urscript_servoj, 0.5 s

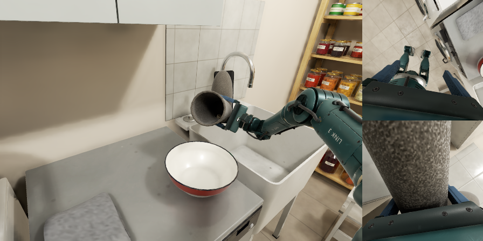R joints 25 97 -107 50 -74 -78 -28, 247 -847 1028, 91 -37 18, -29 -26 92, 95. L joints 128 8 -81 96 -51 98 -86, 285 -45 1212, 0 0 -100, 0 -100 0, 110. Torso joints 396. Camera 298 -107 1350, 10 -88 -47, -99 -14 4
servoj([0.4340, 1.6878, -1.8645, 0.8749, -1.2934, -1.3585, -0.4961]) # right
rq_move(34) # right
servoj([2.2340, 0.1362, -1.4091, 1.6760, -0.8827, 1.7153, -1.4936]) # left
rq_move(0) # left
set_torso([0.396])

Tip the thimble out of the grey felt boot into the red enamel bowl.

servoj([0.3768, 1.8257, -1.7681, 1.0494, -1.5018, -1.3532, -1.0007]) # right
rq_move(56) # right
servoj([2.2336, 0.1403, -1.4083, 1.6809, -0.8825, 1.7142, -1.4928]) # left
